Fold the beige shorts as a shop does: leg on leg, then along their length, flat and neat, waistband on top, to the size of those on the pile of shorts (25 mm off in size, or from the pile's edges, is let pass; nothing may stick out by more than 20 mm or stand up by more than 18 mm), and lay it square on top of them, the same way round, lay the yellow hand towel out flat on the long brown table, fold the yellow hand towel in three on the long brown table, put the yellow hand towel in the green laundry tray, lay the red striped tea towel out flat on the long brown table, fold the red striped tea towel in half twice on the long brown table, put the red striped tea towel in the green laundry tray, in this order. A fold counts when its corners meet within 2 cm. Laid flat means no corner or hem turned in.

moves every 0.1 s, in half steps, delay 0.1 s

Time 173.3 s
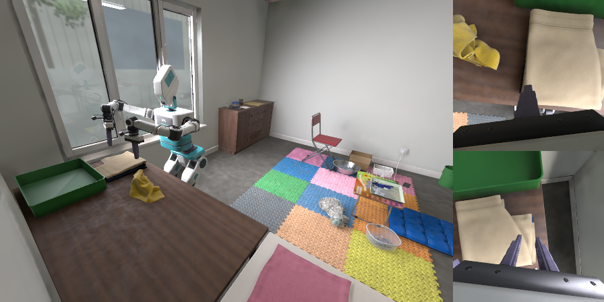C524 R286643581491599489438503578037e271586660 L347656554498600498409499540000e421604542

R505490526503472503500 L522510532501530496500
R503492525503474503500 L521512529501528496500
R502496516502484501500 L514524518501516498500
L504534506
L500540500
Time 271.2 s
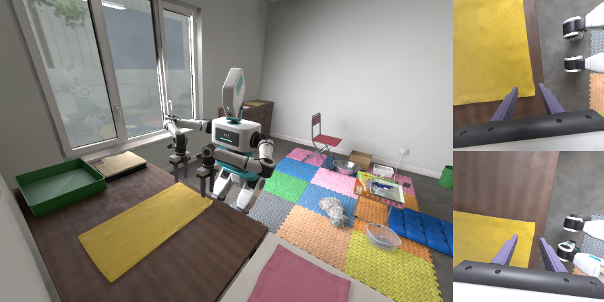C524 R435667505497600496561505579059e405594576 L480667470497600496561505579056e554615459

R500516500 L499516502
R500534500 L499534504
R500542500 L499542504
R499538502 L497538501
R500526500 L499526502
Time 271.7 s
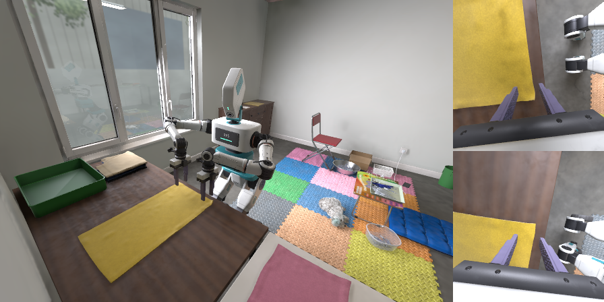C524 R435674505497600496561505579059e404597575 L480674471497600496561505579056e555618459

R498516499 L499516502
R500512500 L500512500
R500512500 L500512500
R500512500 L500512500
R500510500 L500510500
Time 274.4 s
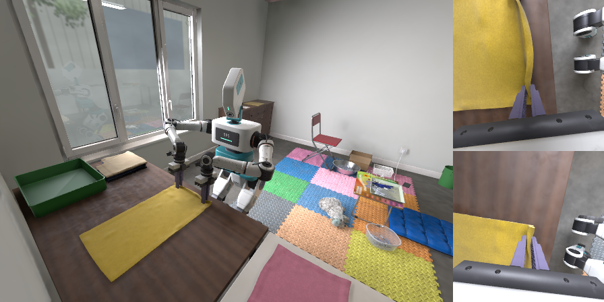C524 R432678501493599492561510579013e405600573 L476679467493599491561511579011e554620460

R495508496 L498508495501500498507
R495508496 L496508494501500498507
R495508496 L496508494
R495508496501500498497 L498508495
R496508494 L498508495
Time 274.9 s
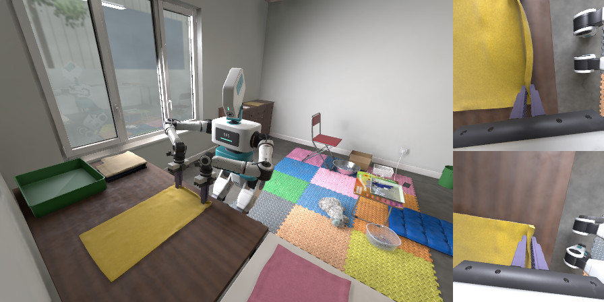C524 R431678500493599492561511579011e405600573 L475679466494599492561511579009e553620460

hold
hold
R498508499
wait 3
R501498503 L504498501
R503488508499500502500 L507488505499500502500
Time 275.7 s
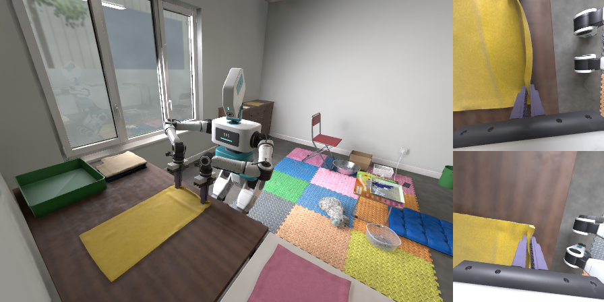C524 R431678500494599492561510579009e405600573 L475678466494599492561511579008e553620460

R505482508499500502497 L506482507499500502507
R507476509e499482508 L507478509500500500507
R507476509499500502500e499482508 L507476509498500499500
R509478510e499484508 L508476512
R513476516e498484512 L512476518499498502507
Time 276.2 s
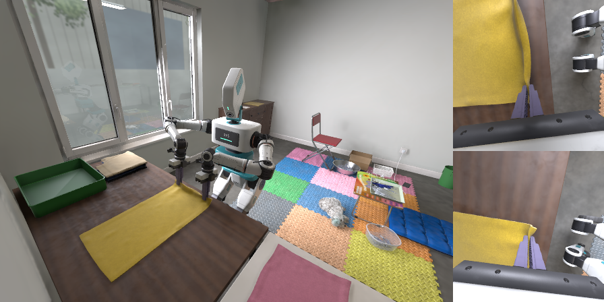C524 R433672502492599491561512579005e405596575 L477672468493599490561512578005e555617459

R517476524500500500500e496482516 L517476524
R520474527 L520474525500500500500
R521476528500500500507 L521474528
R521476528 L521476528
R521474528500500500500 L520476527500500500500
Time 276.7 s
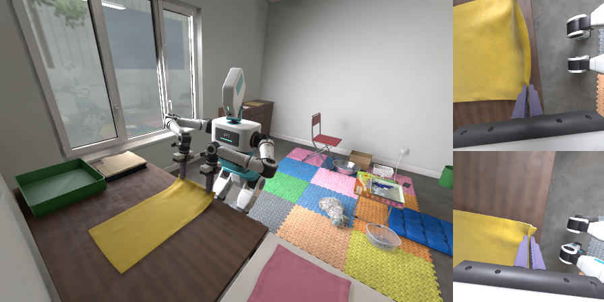C524 R438666509492599490561513578005e404592579 L482666475492599490560513579005e557615459

R520474527 L520476527e507480498
R521476528 L521476528498500499500e510472497
R526484534 L526482534e513468499
R530490539 L532490540503500499500e515474499
R533492543503500499500 L533492543e511492500
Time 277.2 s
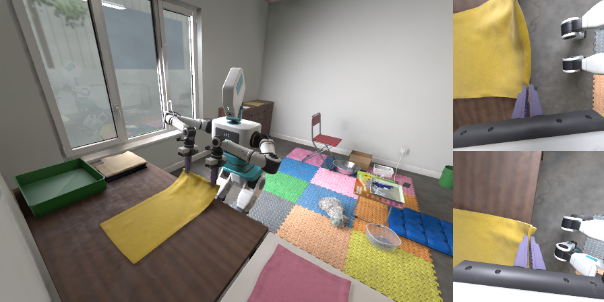C524 R445660518492599490561513578005e403588584 L490660484492599489560514579005e561608458

R533490543 L533492543503500497500e506492500
R533492543503500497500 L533494543e504492500
R533492543 L533492543503500497500
R533492543503500499500 L533490543e506482500
R530494539503500499500 L530492539e508472501
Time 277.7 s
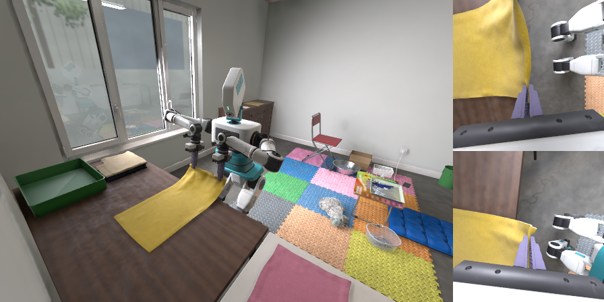C524 R453658529493599491561511579005e403585586 L498658495493599491560511579005e562606458

R518496524 L518496524e506476502
L506500507503500499500e501492503
hold
L500500500
hold
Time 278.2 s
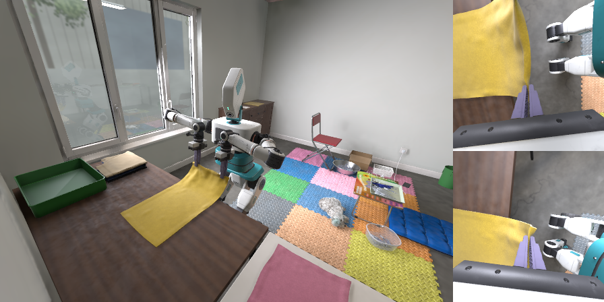C524 R456657533493599492561510579005e403584587 L501657499494599492561510579005e564602459

hold
R500500500
B504500500
B515500500
B530500500
B544500500
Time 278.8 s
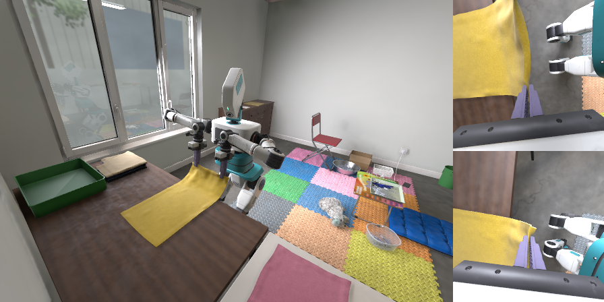C524 R455657532493599492561511579005e402584585 L500657497493599491561511579005e562602457

B553500500
B557500500
B557500501
B552500501
B544500500
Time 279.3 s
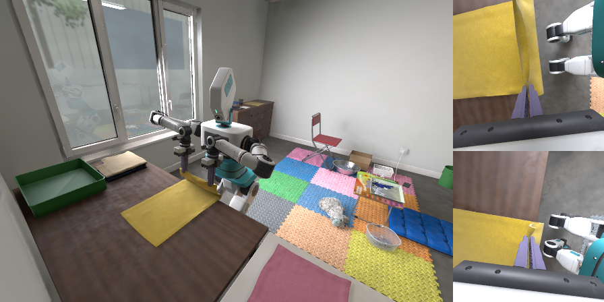C524 R437657509493599492561510579005e384584562 L482657475493599492560510579005e545602434

B532500500
B517500500
hold
hold
hold
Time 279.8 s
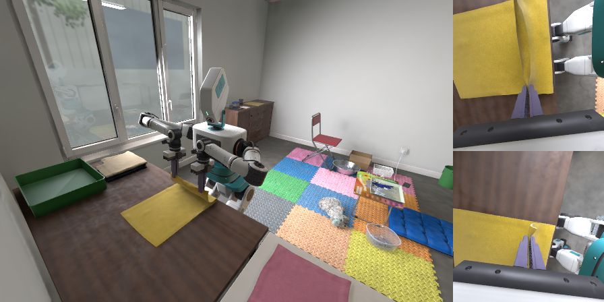C524 R428657497494599492561510579005e375584551 L473657463494599492560510579005e536602423

hold
hold
hold
hold
hold
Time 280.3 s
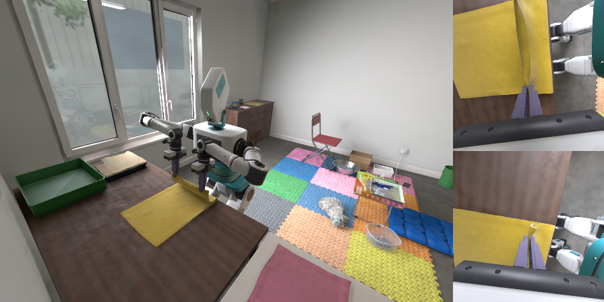C524 R428657498493599492561510579005e375584551 L473657463493599492560511579005e536602423

hold
hold
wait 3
R498502499501500498500 L498502499501500498500
R494508493509500493500 L494508493509500493500
R488514487518500488500 L489514485518500488500
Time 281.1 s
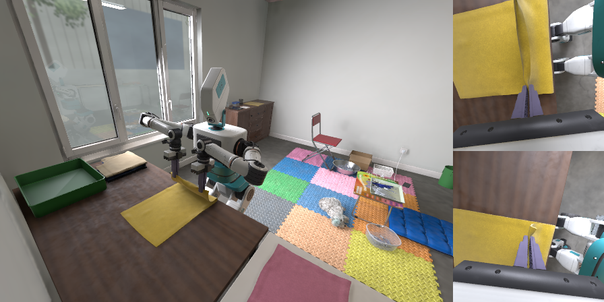C524 R428657497495600493561509579005e375584551 L473657463495600493561509579005e535602423

R486518482522500483500 L486518482521500485500
R486518482522500483500 L487518484522500483500
R487518484521500485500 L487516484521500485500
R487516484521500485500 L486516482521500485500
R485516483519500484500 L486518482521500485500
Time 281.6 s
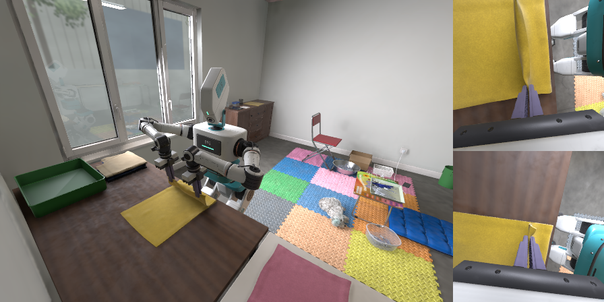C524 R424662493510599514560483578005e375592546 L469662458510599513560483578005e532607423

R485518483519500484500e501516487 L485518483519500484500e473504504
R487518484515500489500e508518473 L489516485515500489500e478494507
R489516485511500494500 L489516485509500493500e481494504
R491516486508500495500 L489516485507500494500
R489516485508500495500 L487514484507500494500
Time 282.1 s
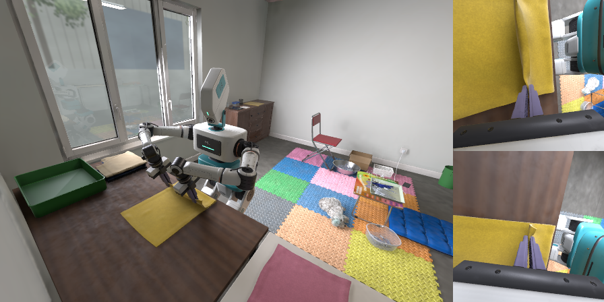C524 R421667488522594528557465574005e376598539 L466667454521594528557465574005e526609424

R489516485508500495500 L489516485508500495500
R489516485507500494500 L489518485508500495500e483498504
R489516485507500494500 L488516487507500494500e479496505
R488516487506500496500 L488516487506500496507
R492516488506500496500 L492516488506500496500e481504504
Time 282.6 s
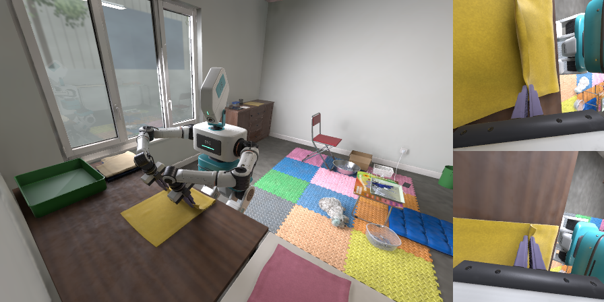C524 R418671484527590535555456571005e379602533 L462671450527590535555456571005e520610425

R493512491505500498500 L495512490
R494508493503500497500 L493508491503500499500
R495510492503500497500 L494508493503500497500
R493510491503500497500 L494510493504500495500
R494508493503500499500 L495510492
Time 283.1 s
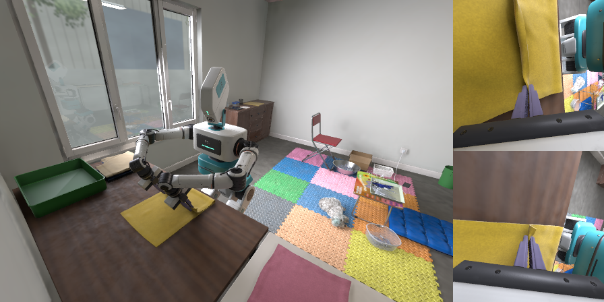C524 R416674482530587539553451569005e381605529 L460674447529587538553452569005e516612426

R497506497
hold
hold
hold
R502494501501500498512 L502496501503500499513
R501490503501500498530 L501490503503500499530e498488499
